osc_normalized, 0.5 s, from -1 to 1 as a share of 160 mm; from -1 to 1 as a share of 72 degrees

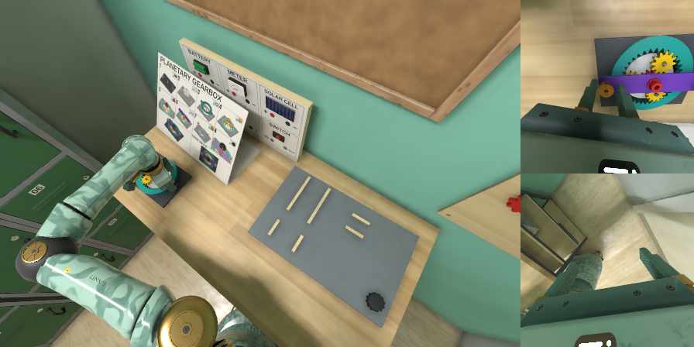R 505 -403 187, 0 0 -100, 0 -100 0, 110. L 122 679 57, -1 0 -100, -20 98 0, 34. Camera 275 229 776, 18 41 -89, 88 -46 -4

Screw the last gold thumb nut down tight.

[0.000, 0.000, 0.000, 0.000, 0.000, 0.000, -1.00, 0.002, 0.003, 0.005, 0.010, -0.007, 0.821, 0.38]
